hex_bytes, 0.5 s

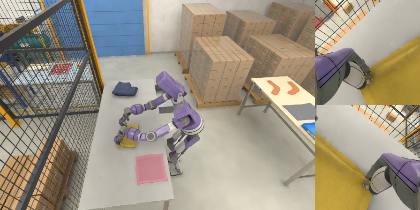R -359 1425 1198, 23 97 2, -97 23 -7, 1, tips 16 43 122, 18 59 126, 4 59 125, -12 53 121. L -368 1425 981, 23 97 -1, 97 -23 -3, 0, tips 18 -44 122, 21 -60 126, 4 -58 125, -13 -52 122. Base. Camera 2262, 0 68 74, 100 -1 0

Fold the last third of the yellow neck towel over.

7FB8B37246C180E7F9C8D7D667388781C8FE8497FD8928288008807FF7F374B72591F7ED812C267D39A88878106EF8417FE74E8318007757FF800800800
